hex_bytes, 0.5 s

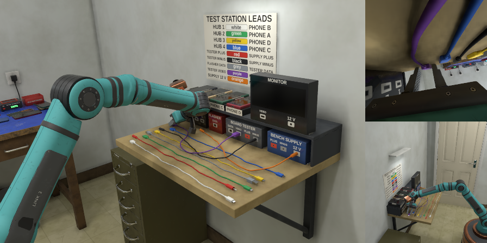R -75 518 1488, -50 56 66, -80 0 -60, 30. Camera 535, -2 33 94, 100 7 0

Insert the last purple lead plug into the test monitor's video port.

7ED8057F980C8077EFFFF
